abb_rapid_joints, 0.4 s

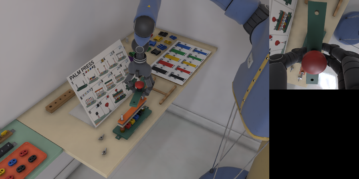R joints 117 32 -120 124 -66 10 14, 620 -126 176, 0 0 -100, -97 26 0, 30, tips 0 -27 176, 15 25 178, -15 25 178. Torso joints 695. Camera 604 997 1156, 3 -76 -65, -100 -3 0
MoveAbsJ [116.5,32.2,-119.8,124.4,-65.6,9.9,13.5], vmax, fine, tool0;
g_MoveTo 29.7;
Set_thumb [0.0,-26.9,175.8];
Set_index [15.2,25.4,177.6];
Set_middle [-15.2,25.3,177.6];
Set_torso [694.8];

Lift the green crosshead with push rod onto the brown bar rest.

MoveAbsJ [118.6,36.4,-121.7,128.2,-65.8,9.6,-4.6], vmax, fine, tool0;
g_MoveTo 15.2;
Set_thumb [0.0,-1.9,165.4];
Set_index [15.2,5.0,170.4];
Set_middle [-15.2,4.3,170.1];
